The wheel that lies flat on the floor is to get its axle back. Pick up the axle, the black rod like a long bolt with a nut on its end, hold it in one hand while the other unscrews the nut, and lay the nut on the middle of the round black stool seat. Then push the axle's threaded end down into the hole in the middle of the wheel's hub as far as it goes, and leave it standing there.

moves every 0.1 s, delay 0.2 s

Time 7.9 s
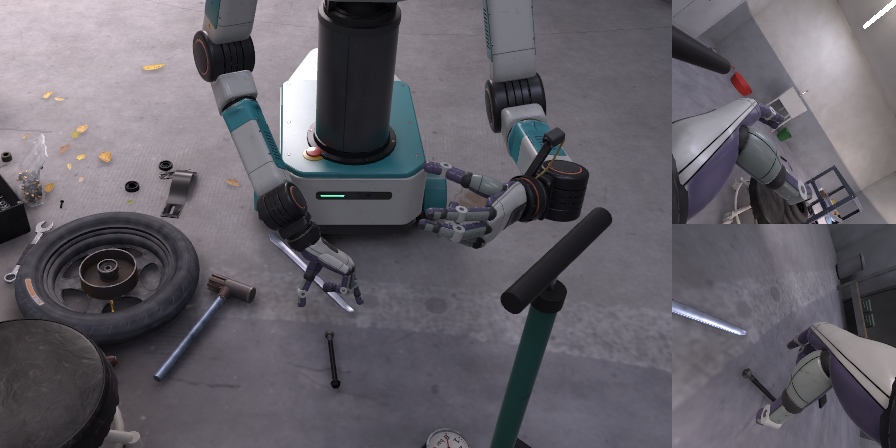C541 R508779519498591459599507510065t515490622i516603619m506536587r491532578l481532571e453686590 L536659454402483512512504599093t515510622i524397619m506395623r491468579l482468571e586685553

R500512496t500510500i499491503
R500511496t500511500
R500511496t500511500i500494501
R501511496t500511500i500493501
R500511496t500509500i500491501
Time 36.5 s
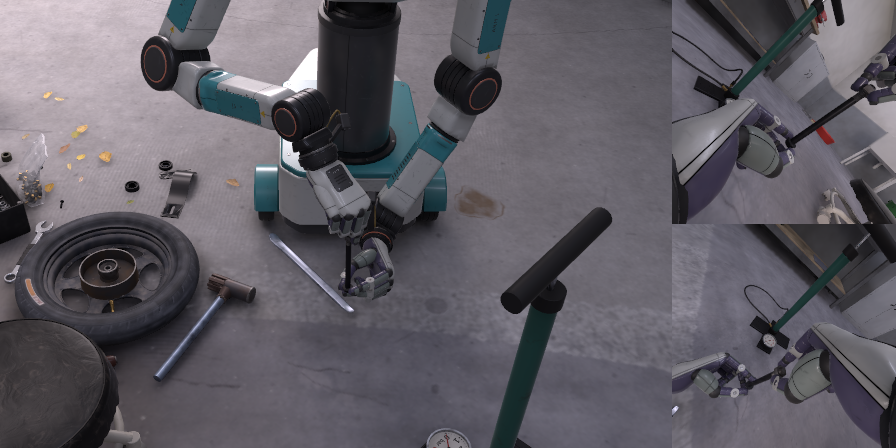C541 R513721502501600500567499426000t516534622i517561622m507533570r492529564l483531556e433682572 L514755504427502432432500573002t515462621i524435623m505454620r492471570l483470561e568690577

R501500500500485500500i502480493 Lr500501496l500500498
R500499500499478500500
R499499500499473499500 Lr500500497l500499499
R500500500500467499500
R500500500500462500500
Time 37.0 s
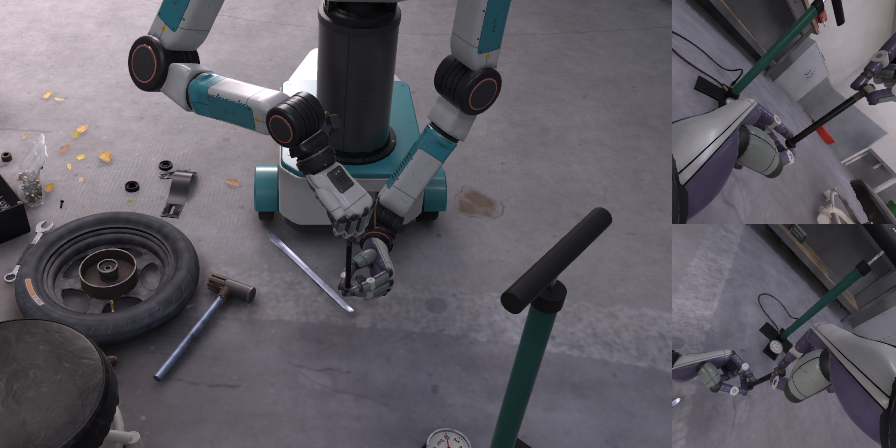C541 R513721502501600499584499446000t517534622i516560622m507533570r492529564l483531556e426677561 L514755504427502432432500573002t515462621i524435623m505455620r492472566l483470558e568690577

R499499499500460500500 Lr500499498
R500499500500460500500
R500499500500459499500
R500499500500459499500
R500500500500459500500
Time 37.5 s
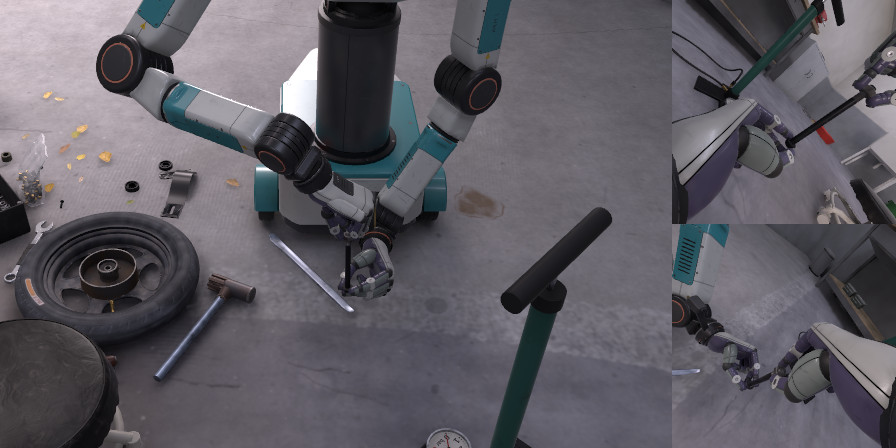C541 R513721502501600499599499515000t517534622i516560622m507533570r492529564l483531556e423668539 L514755504427502432432500573002t515462621i524435623m505455620r492471564l483469557e568690577

R501500500500462500500t500521491
R501499500500476500500
hold
hold
R500500500
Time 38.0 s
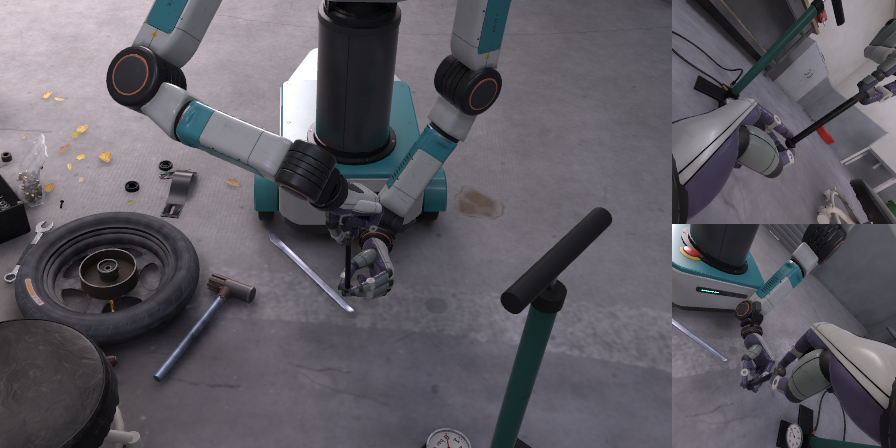C541 R513721502502600500574499568000t515534622i516561622m507533570r492529564l483531556e431666527 L514755504427502432432500573002t515462621i524435623m505455620r492471564l483469557e568690577

Lt502490496i498509498
Lt501496499i499503500m500501500
Lt500501500i500499500m500499500r500500501
Lr500500501
Lt500501500m500499500r500500499
